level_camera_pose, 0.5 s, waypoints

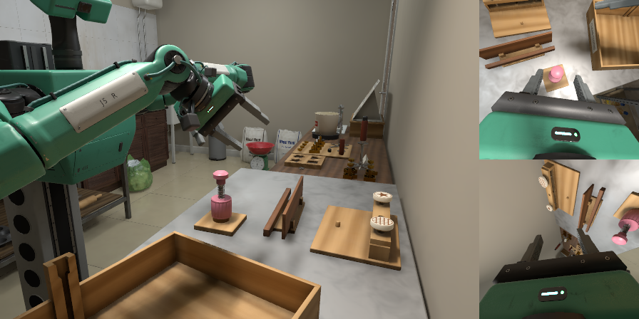R 21 124 667, 73 59 35, -67 71 20, 70. L -72 172 835, 43 78 -45, -72 0 -69, 64. Base. Camera 1206, 0 26 96, 100 0 0
R505531417573559535433571520070 L482543459543578455428500431064 B500500500

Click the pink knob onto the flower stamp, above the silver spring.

done
